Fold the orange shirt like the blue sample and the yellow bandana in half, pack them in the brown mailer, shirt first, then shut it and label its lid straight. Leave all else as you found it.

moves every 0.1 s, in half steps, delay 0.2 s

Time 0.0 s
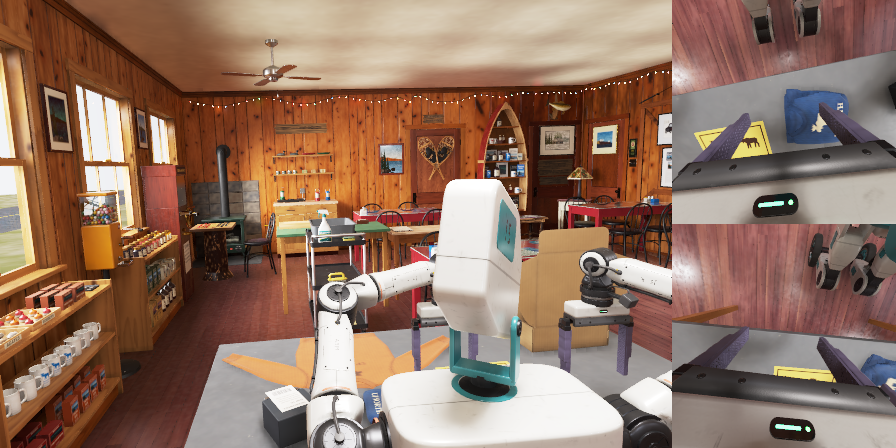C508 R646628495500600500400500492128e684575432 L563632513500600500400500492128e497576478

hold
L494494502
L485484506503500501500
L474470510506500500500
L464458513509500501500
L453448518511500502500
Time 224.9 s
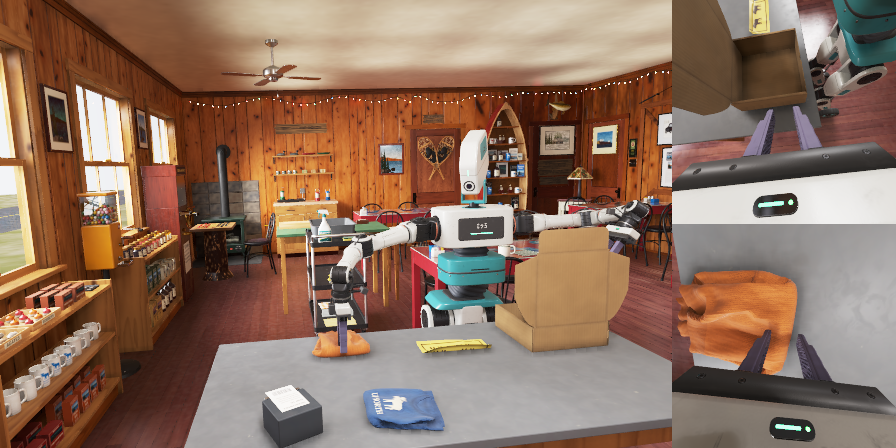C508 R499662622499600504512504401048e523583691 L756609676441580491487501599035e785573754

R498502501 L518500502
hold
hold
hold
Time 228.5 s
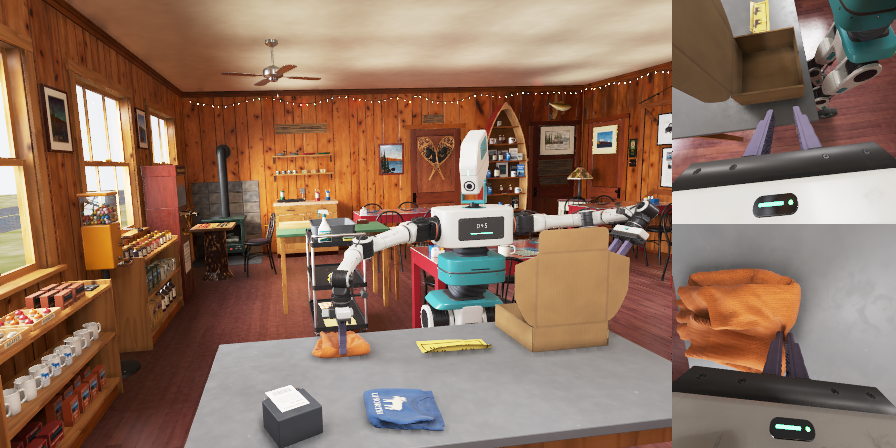C508 R499665622499600503512504401007e523585690 L762609677439579492487500599035e785573754

R497506514
R497506514
R498504511
R498506507
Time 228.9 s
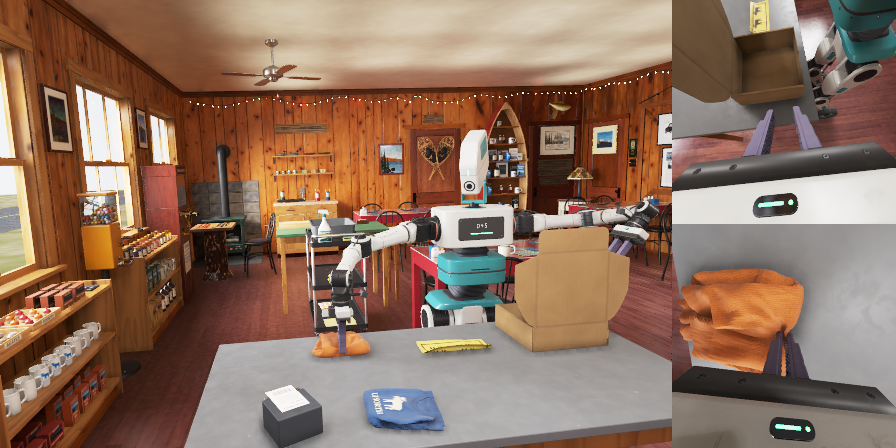C508 R499665625499600503512503401007e522584693 L762609677439579492487500599035e785573754

hold
hold
hold
R499494503500500500500
R500486506
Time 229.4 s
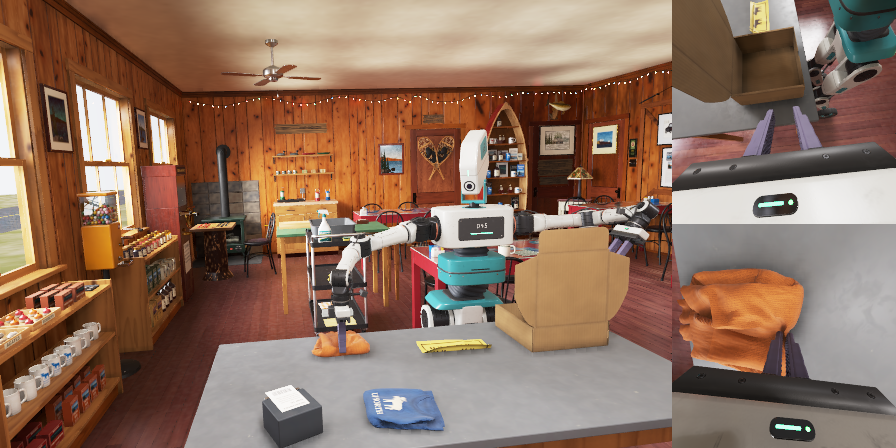C508 R499665625499600503512503401007e521584694 L762609677439579492487500599035e785573754

R499476509498500501500
R500462506
R500450506497500499500
R503446507497500499500
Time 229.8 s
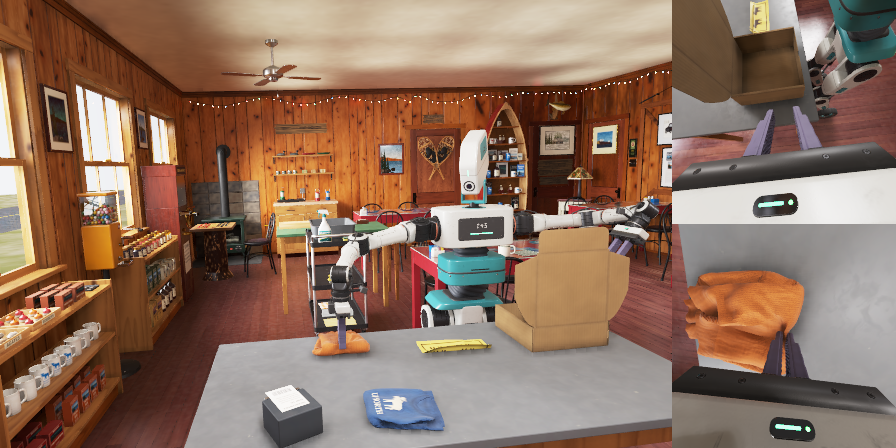C508 R499661627499600502513502401007e519583697 L762609677439579492487500599035e785573754

R504442509496500500500
R504442509
R503442507497500499500
R505444507497500499500
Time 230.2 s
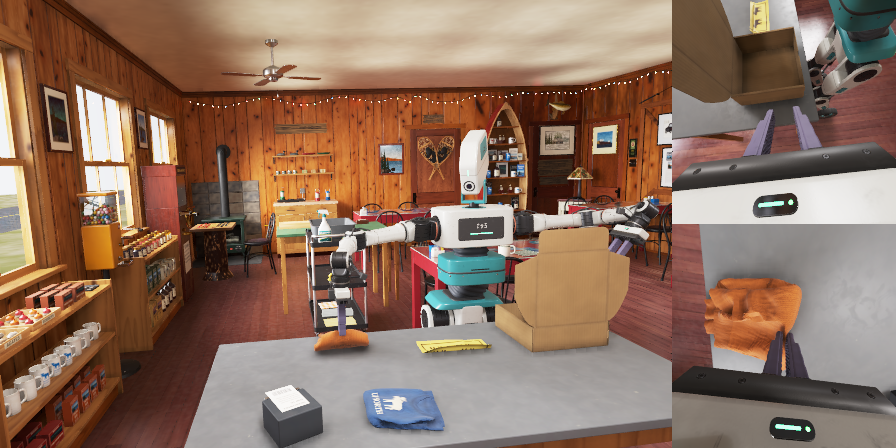C508 R499649628499600499513499401007e517579702 L762609677439579492487500599035e785573754

R507444508497502499500
R509442507497502499500
R509444507497500499500
R509444507497502499500
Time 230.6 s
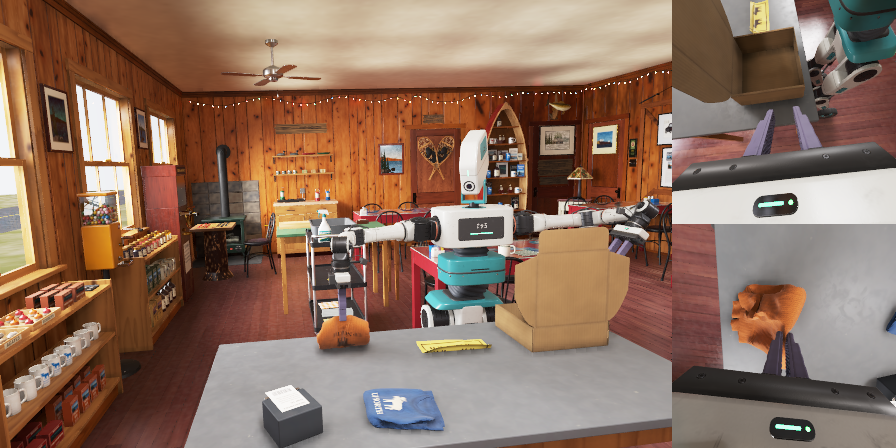C508 R501636630500600497512497401007e515576705 L762609677439579492487500599035e785573754

R512444508
R514444508497500499500
R515446507497500499500
R515444507497502499500
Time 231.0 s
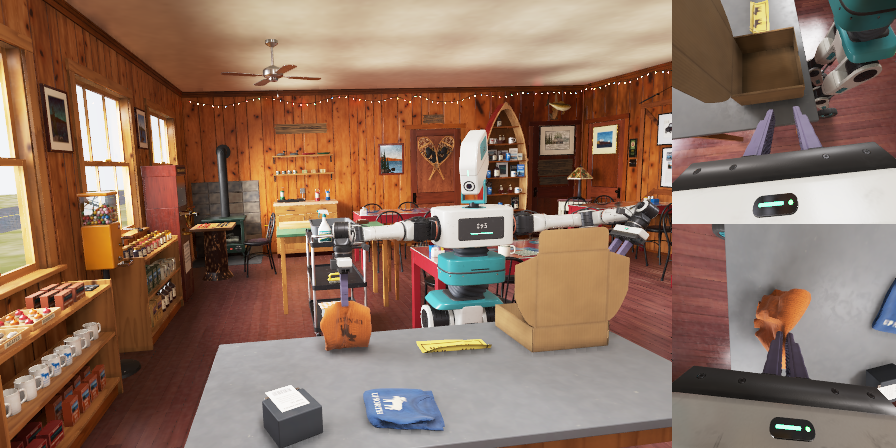C508 R503624632500600495511495401007e515574707 L762609677439579492487500599035e785573754

R517446506498504501500
R520448507500506500500
R529454508499508498500
R539460507499512498500
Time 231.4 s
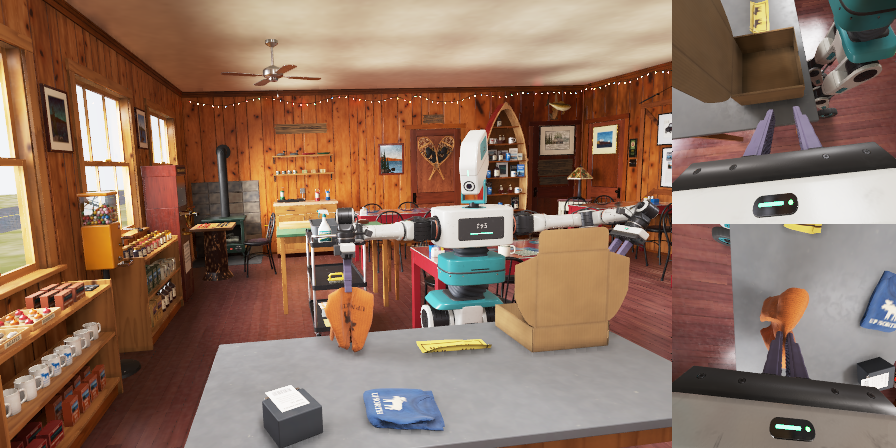C508 R507612633500600493509493401007e514573708 L762609677439579492487500599035e785573754

R548470508500516500500
R553480505500518500500
R556490507501520497500
R556496507501520497500
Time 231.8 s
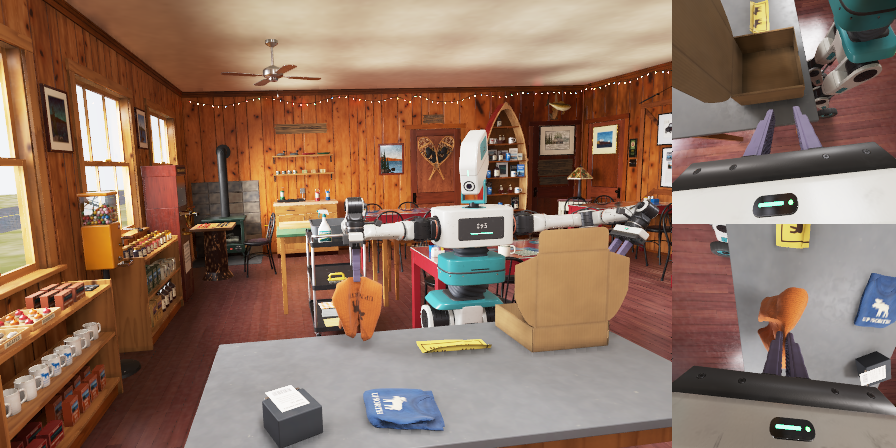C508 R516604635499600492499492400007e515572707 L762609677439579492487500599035e785573754

R556500507501520497500
R558500506501522497500
R558500506502522499500
R558500506502520499500
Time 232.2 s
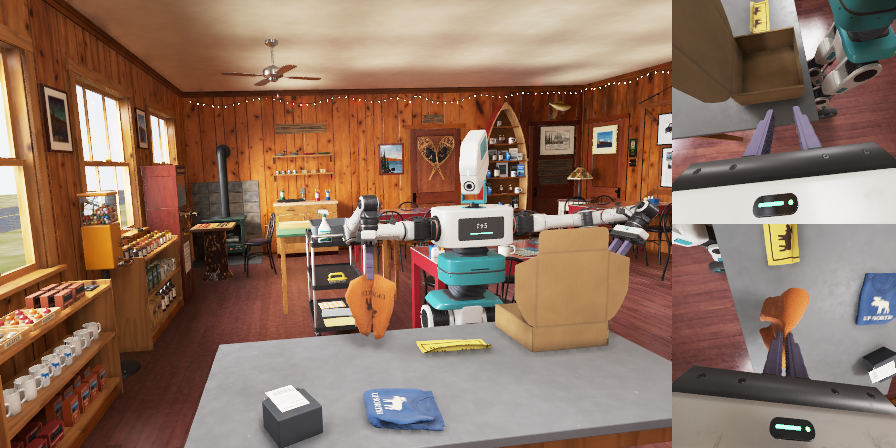C508 R528603636499600493483493402006e515572706 L762609677439579492487500599035e785573754

R557498504501520497500e507494489
R557498504501522497500e506492487
R558498506501522497500
R558500506502522499500
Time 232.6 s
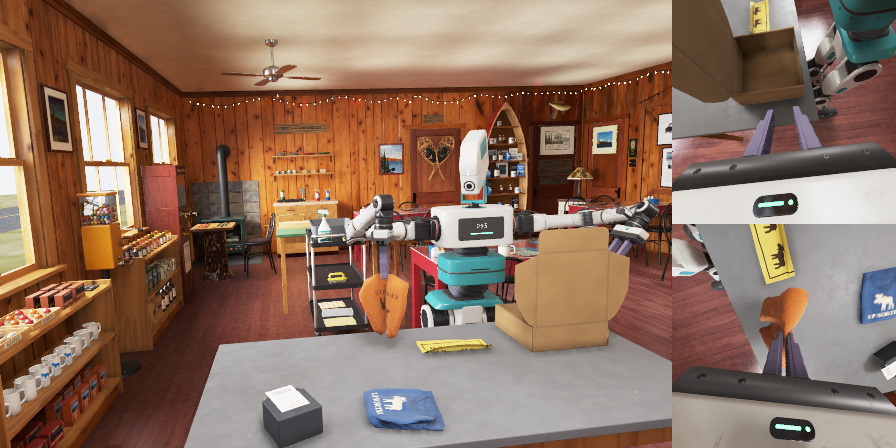C508 R541603637499600494467494406006e516571703 L762609677439579492487500599035e785573754

R558500506502522499500
R558500506501522497500
R557498504501522497500
R557498504501520497500e514488475
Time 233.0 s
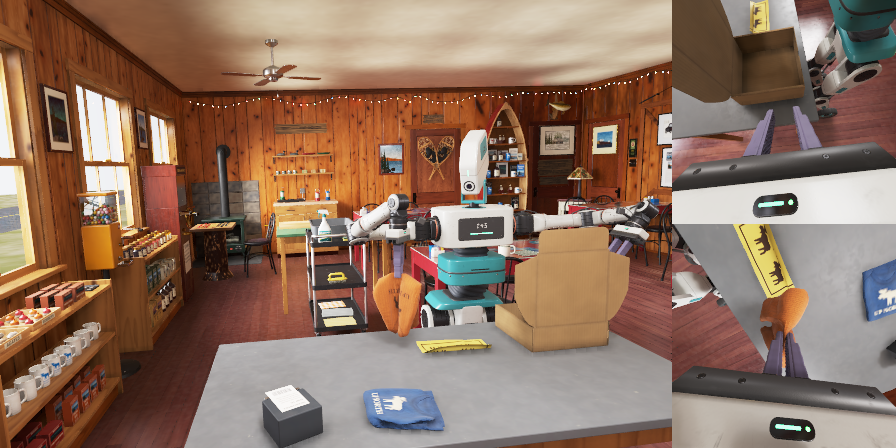C508 R554603639498600495452495412006e518571698 L762609677439579492487500599035e785573754

R558498506500520500500e512480481
R558498506500522500500e515480477
R558500506501522497500e517480477
R558500506501522497500e519478476
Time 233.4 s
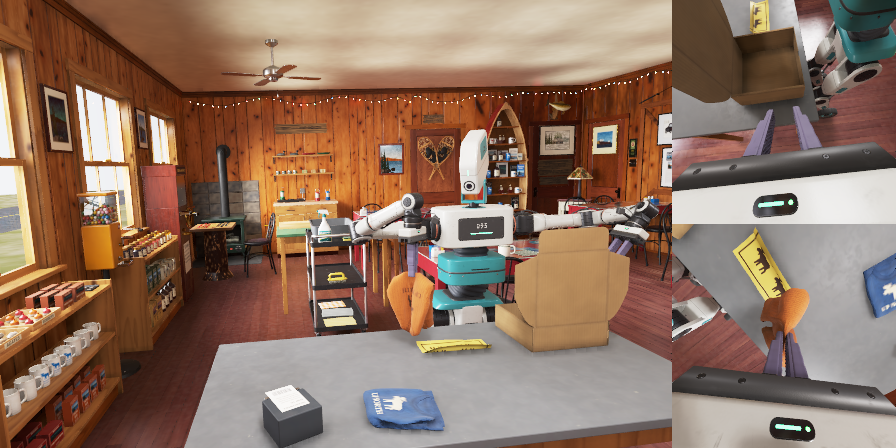C508 R567603640498600496439495421006e521568693 L762609677439579492487500599035e785573754

R558498506501522497500e520476475
R558498506501522497500e522478474
R556498507502522499500e524484472
R557500504500520500500e524480474
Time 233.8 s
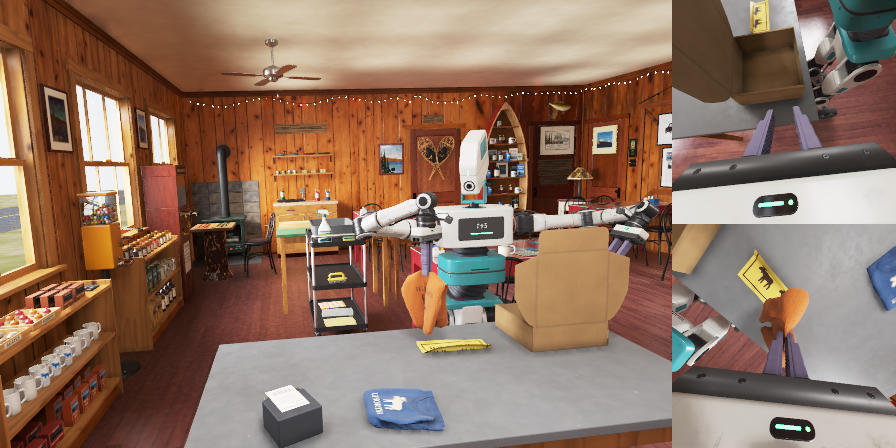C508 R579603641498600497426497433006e525564687 L762609677439579492487500599035e785573754

R558500506501520497500e526472477
R558498506501522497500
R558498506501522497500
R557500504502522499500
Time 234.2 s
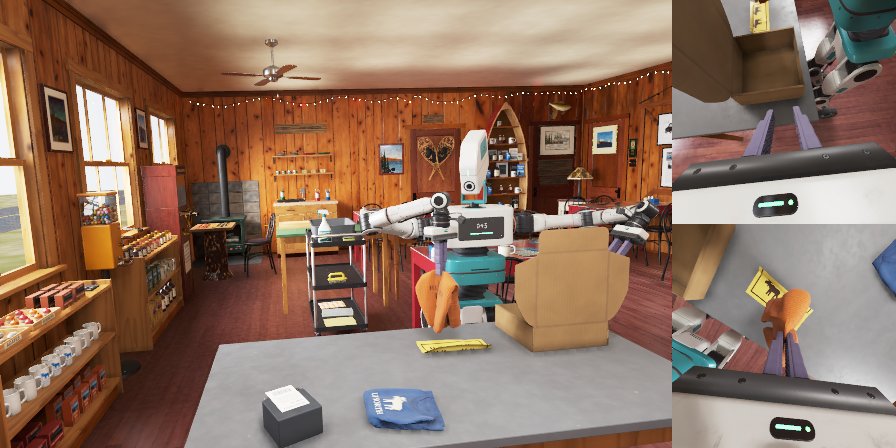C508 R592603642498600498416498445006e531559681 L762609677439579492487500599035e785573754

R557500504500522500500
R558498506499522498500
R558498506501520497500
R558498506501520497500
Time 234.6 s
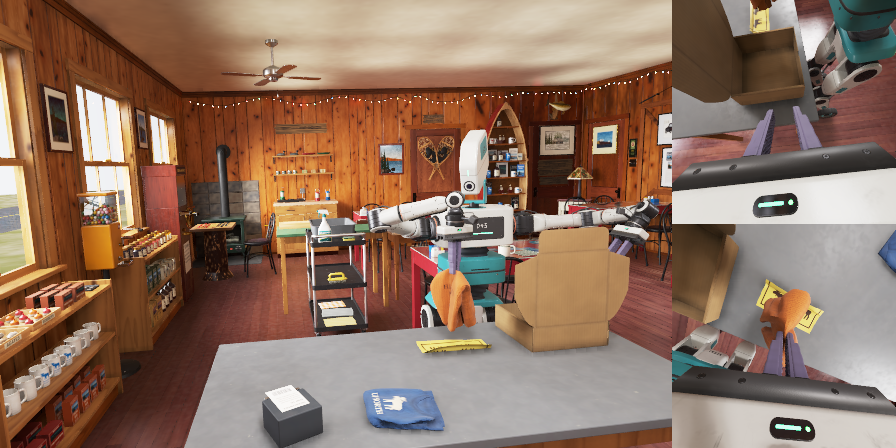C508 R605603643498600499408498460006e539555674 L762609677439579492487500599035e785573754

R558500506502522499500
R556498507502522499500e542480480
R552498506499518498500
R544498503499516498500
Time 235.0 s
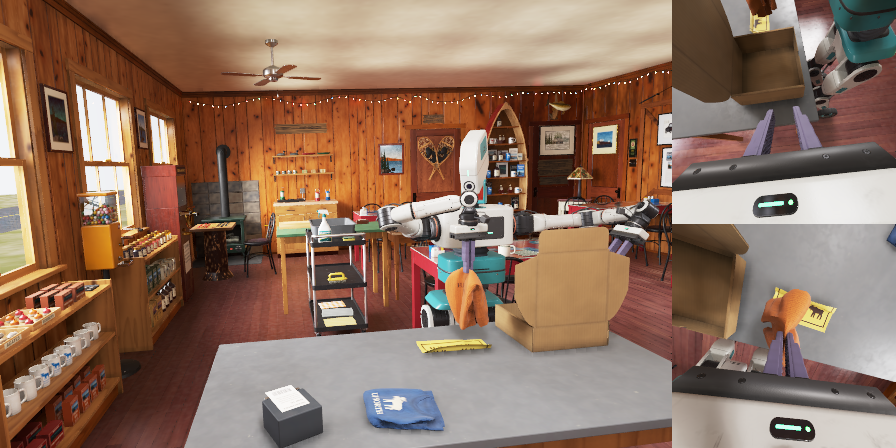C508 R618603645499600501403499475006e548553668 L762609677439579492487500599035e785573754

R533500502499514498500
R522500502500508500500
R511500502500504500500
hold
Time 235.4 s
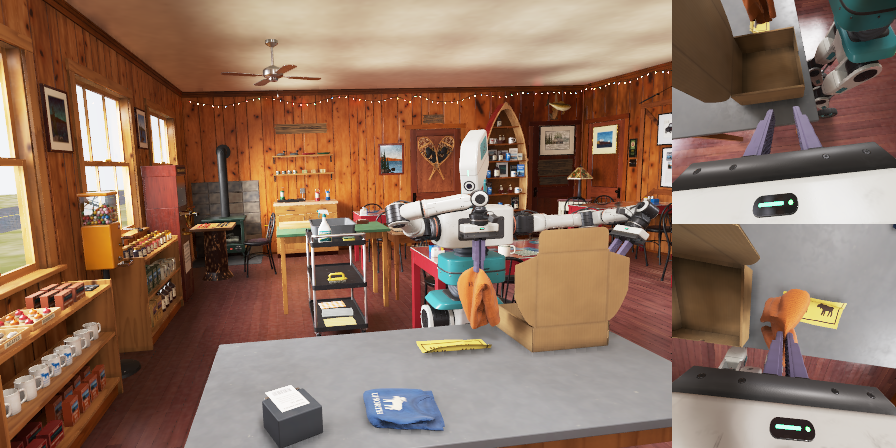C508 R627602645500600500401500486006e555550665 L762609677439579492487500599035e785573754

hold
hold
hold
hold
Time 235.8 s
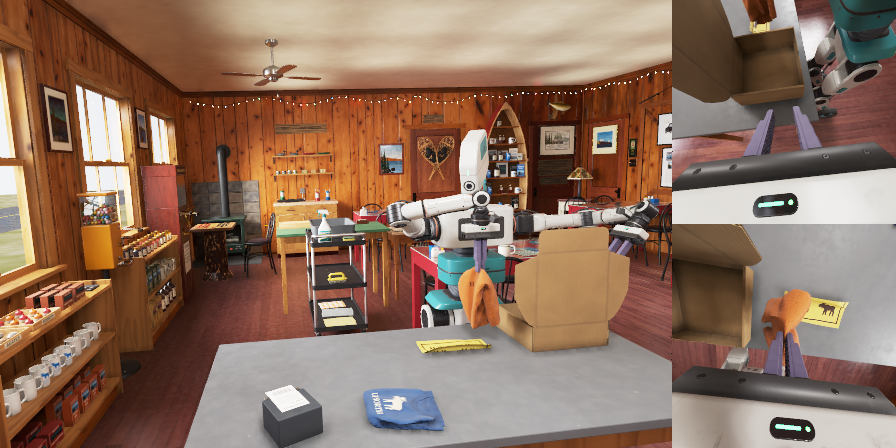C508 R628602646500600500401500487006e557549665 L762609677439579492487500599035e785573754

R506500500
R515500501
R527502503499500498500
R534504506
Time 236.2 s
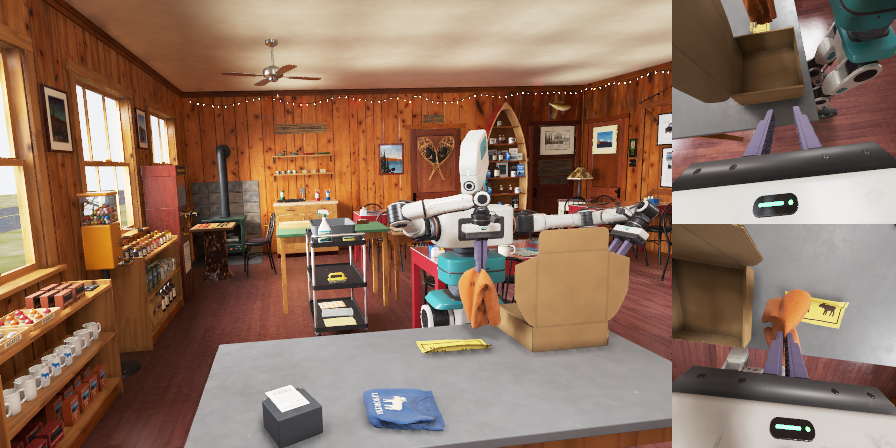C508 R629603646500600501401500487006e557549664 L762609677439579492487500599035e785573754

R541504506501500497500
R545504506
R548504508500500496500
R548506508
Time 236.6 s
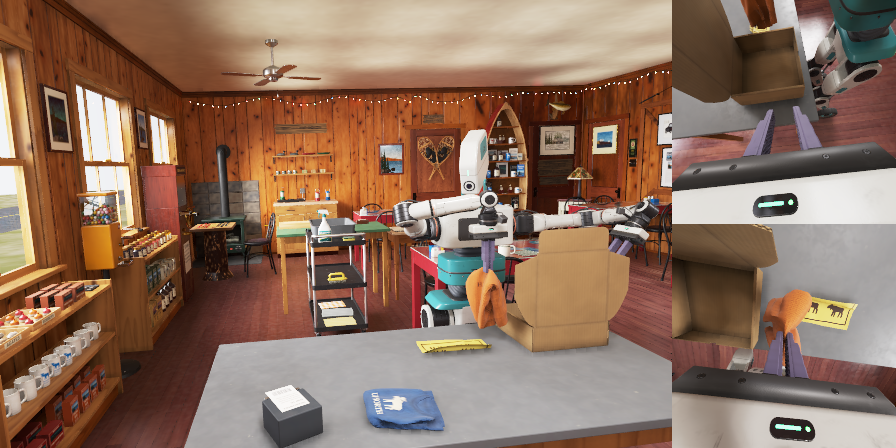C508 R636603647501600501401501487006e563549662 L762609677439579492487500599035e785573754

R548506508
R548506508499502498500
R549504505499502496500
R547504506500500496500
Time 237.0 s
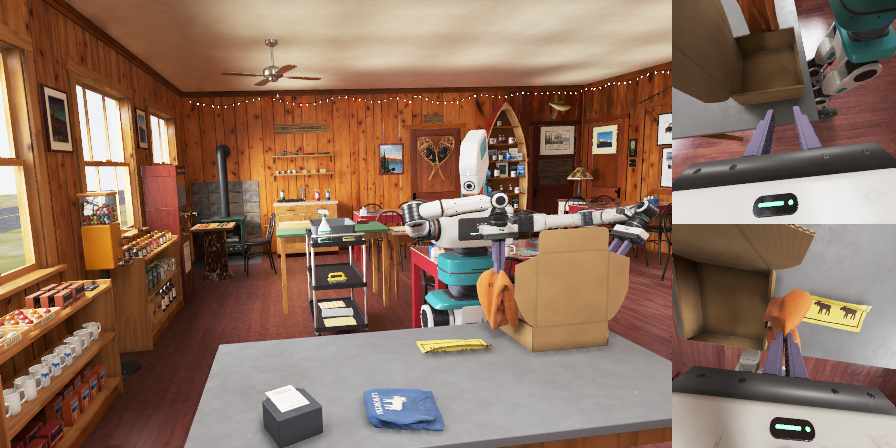C508 R647605648502600501401503487006e571549660 L762609677439579492487500599035e785573754

R548506508500500496500
R548506508
R548506508499500496500
R548508508
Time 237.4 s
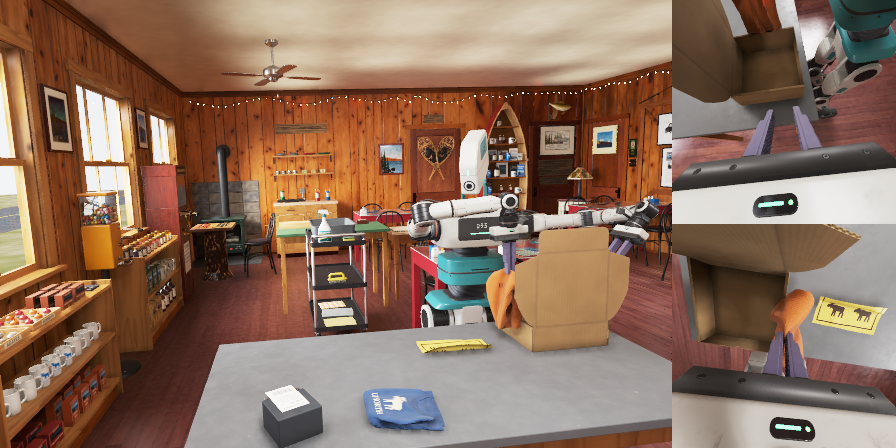C508 R658606650505600501401505488006e579549658 L762609677439579492487500599035e785573754

R547512506500500496500
R545516506500500496500
R541522506500500496500
R538528505500500496500
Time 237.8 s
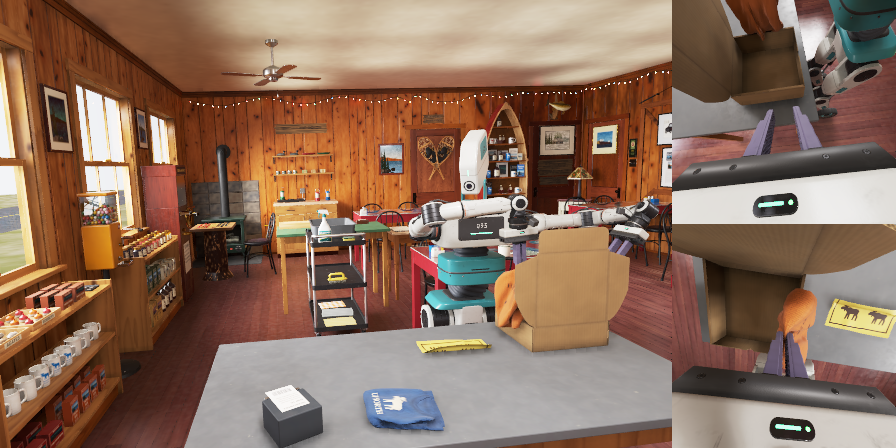C508 R668608651507600501401507488006e588550657 L762609677439579492487500599035e785573754

R536532504500500494500
R534534504500500494500
R532536505500500496500
R534536504500500496500
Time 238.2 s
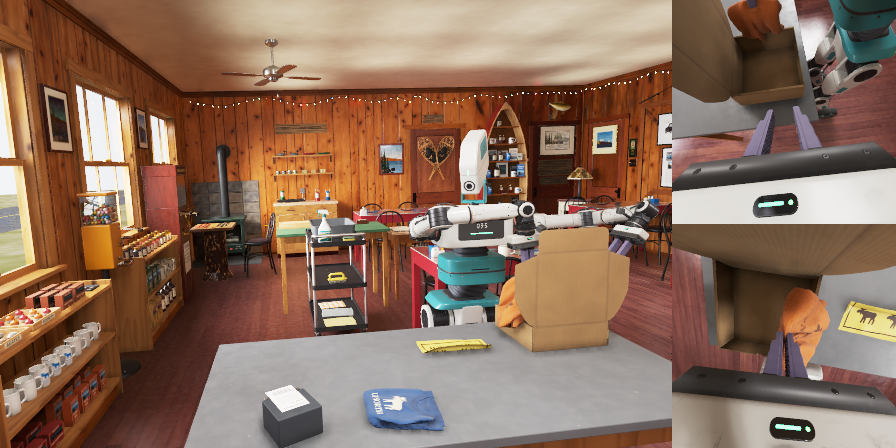C508 R677615652510599501401510487006e594553657 L762609677439579492487500599035e785573754

R534534504500500494500
R534534504500500494500
R531536503500502496500
R529538504500502496500
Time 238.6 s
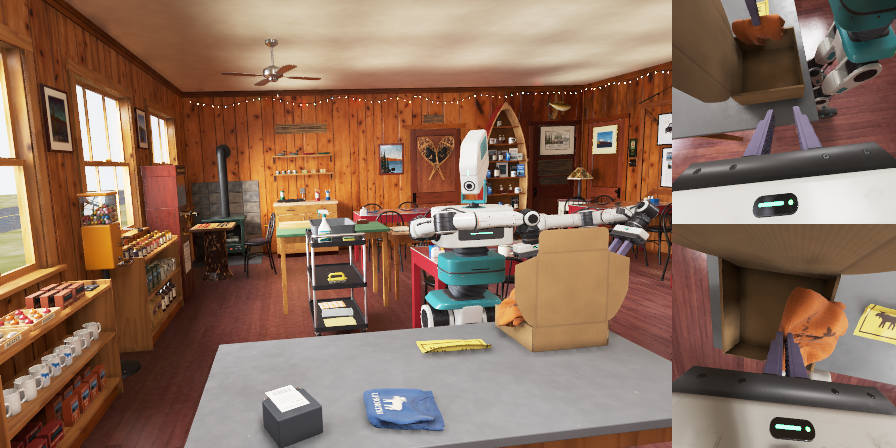C508 R684623653514599501402514487006e599557656 L762609677439579492487500599035e785573754

R529538504500500496500
R527538505500500496500
R527540503500500496500
R527540503500500496500
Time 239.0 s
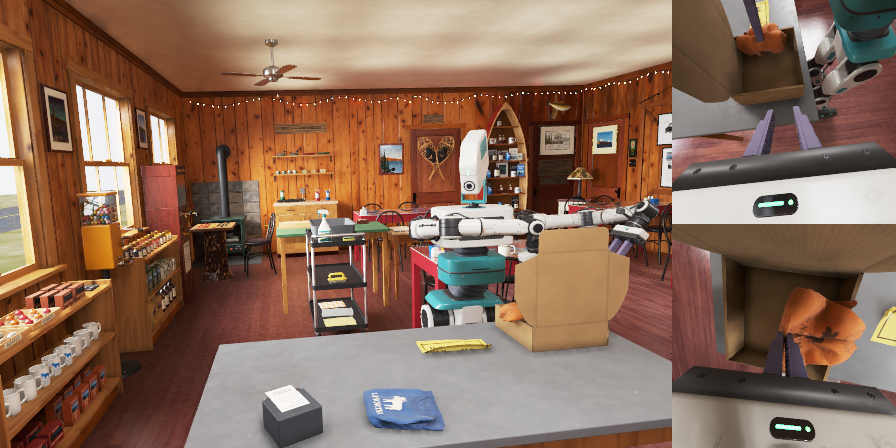C508 R691631654516599502402517488006e604562656 L762609677439579492487500599035e785573754

R525540503500500496500
R525538503
R523536504500500496500
R520532501
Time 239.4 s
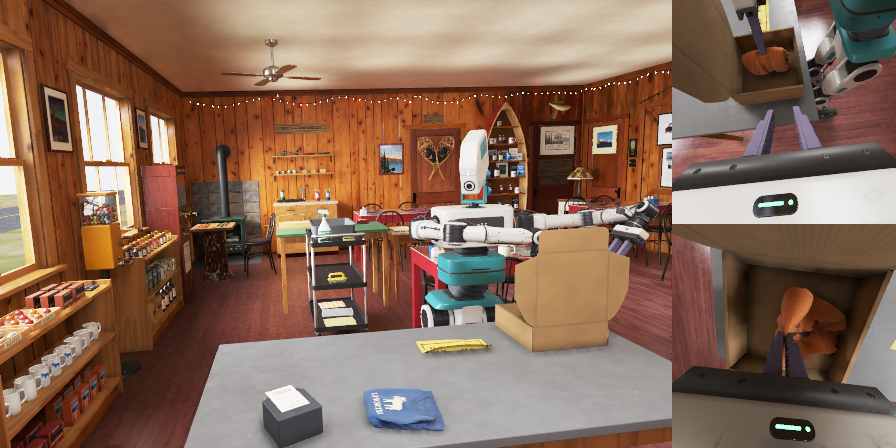C508 R696640655519598503403519488006e608568656 L762609677439579492487500599035e785573754

R513524501
R510514503
R504508500
hold
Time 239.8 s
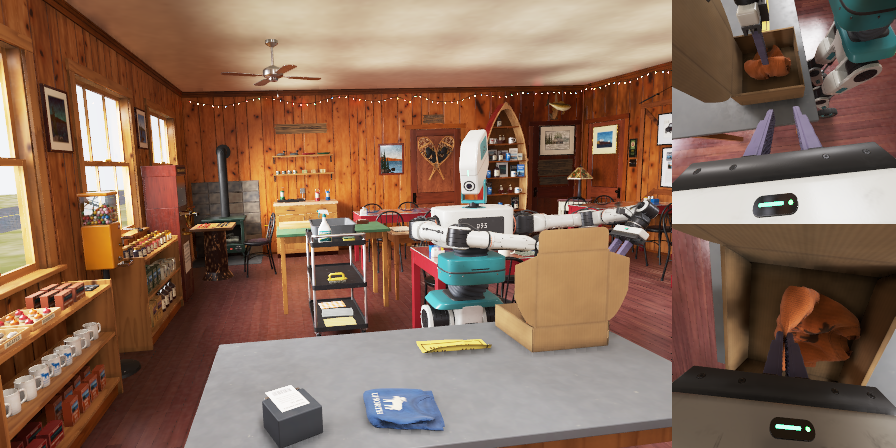C508 R700647655521598503403521488006e611572657 L762609677439579492487500599035e785573754

R500500500
hold
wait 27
R507504502
R513508501501500497500
